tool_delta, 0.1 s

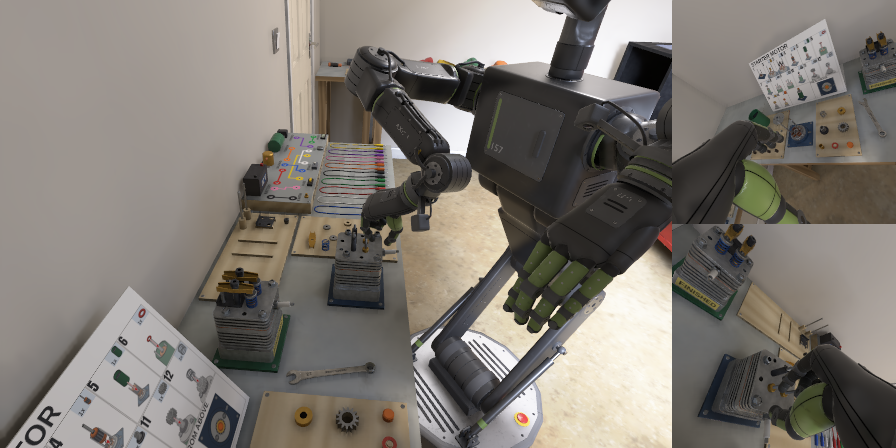R 102 481 656, 7 97 24, -94 -2 35, 9, tips 15 30 124, 15 64 126, 6 44 75, -10 40 66, -22 39 60. L 260 313 328, 0 100 0, 90 0 43, 96, tips 15 12 123, 21 -106 124, 4 -106 125, -13 -107 122, -28 -104 102. Base. Camera 652, 1 56 83, 100 -2 0

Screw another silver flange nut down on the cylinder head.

R492501492493500474500t500500500i500500500m500500500r500500500l500500500 L500500500 B500500500
